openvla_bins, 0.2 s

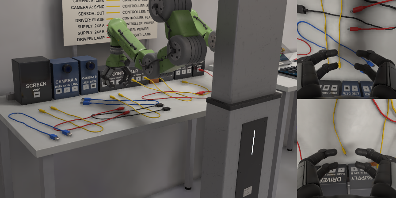R 206 -172 2046, -3 95 30, -84 14 -53, 39, tips 19 -28 130, 18 28 131, -18 28 131, -18 -28 131. L -138 -54 1697, -2 95 30, -81 16 -57, 40, tips 18 28 130, 18 -27 130, -18 -27 130, -18 27 130. Base. Camera 551, 2 -95 -30

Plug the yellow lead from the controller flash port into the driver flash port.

143 130 137 128 128 128 80 128 128 128 128 128 128 128 128 128 128 128 128 128 128 128 128 128 128 81 128 128 128 128 128 128 128 128 128 128 128 128 128 128 128
